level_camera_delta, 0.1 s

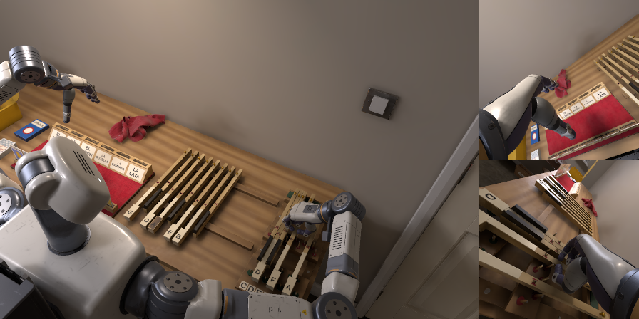R 236 977 686, -7 100 6, -88 -9 46, 1, tips 17 35 106, 18 58 109, 6 43 69, -10 41 61, -22 40 55. L -432 701 906, 0 100 0, -46 0 -89, 96, tips 15 12 123, 21 -106 124, 4 -106 125, -13 -107 122, -28 -104 102. Base. Camera 1031, 4 70 72, 100 -6 0

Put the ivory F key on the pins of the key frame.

R500500500500500500504t500497501i499503500m500500500r500500500l500499500 L500500500 B500500500
